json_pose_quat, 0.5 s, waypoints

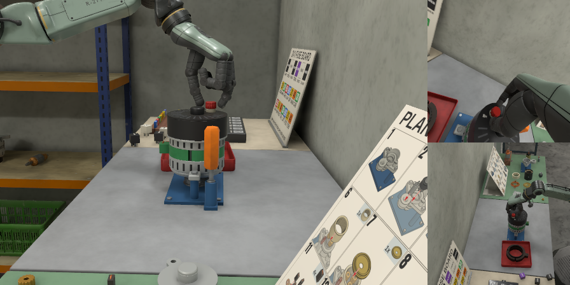R 640 -169 196, 0 0 -100, 74 -67 0, 15, tips 19 32 148, 20 81 150, 8 52 88, -13 48 79. Base. Camera 238 -950 323, 45 86 -25, 89 -46 2
{"arm": {"position": [0.640, -0.169, 0.196], "rotation": [0.000, -0.914, -0.405, 0.002], "gripper": 0.015, "thumb": [0.019, 0.032, 0.148], "index": [0.020, 0.081, 0.150], "middle": [0.008, 0.052, 0.088], "ring": [-0.013, 0.048, 0.079]}, "base": [0.000, 0.000, 0.000]}

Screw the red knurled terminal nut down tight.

{"arm": {"position": [0.641, -0.169, 0.195], "rotation": [0.001, -0.862, -0.507, 0.000], "gripper": 0.008, "thumb": [0.019, 0.036, 0.148], "index": [0.021, 0.074, 0.150], "middle": [0.008, 0.052, 0.090]}}
